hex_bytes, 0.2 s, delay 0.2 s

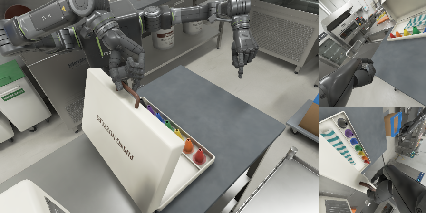R -110 335 404, -1 56 -83, 80 50 34, 13, tips 15 27 124, 15 66 126, 6 43 75, -10 40 66, -22 39 60. L 266 487 658, 2 99 -16, -8 16 98, 0, tips 33 -78 94, 29 -110 121, 5 -41 64, -10 -38 59, -22 -37 54. Base. Camera 1508, -6 72 70, 100 8 0

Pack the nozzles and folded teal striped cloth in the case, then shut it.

87EA387B38F77FD745DD5800800800800800800800800800800800800800800800800800800800800800FFF800800800800800800800800800800800800800800800800800800
